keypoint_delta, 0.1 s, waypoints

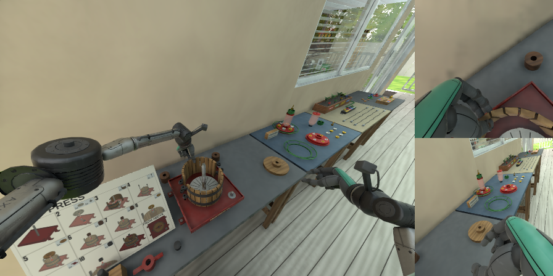R 368 407 328, -52 65 56, 73 -1 69, 19, tips 15 23 124, 15 71 126, 7 44 74, -10 40 66, -21 39 60. L -74 510 521, 28 94 -18, 41 -29 -87, 6, tips 14 -34 125, 23 -56 125, 4 -55 124, -10 -43 56, -22 -42 51. Base. Camera 676, 0 58 81, 100 0 0

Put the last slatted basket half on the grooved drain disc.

R500499500502500501495501496t500500500i500500500m500500500r500501499l500500500 L503500482493508526498501516t501477492i499509497m501512494r501501500l501500501 B500500500
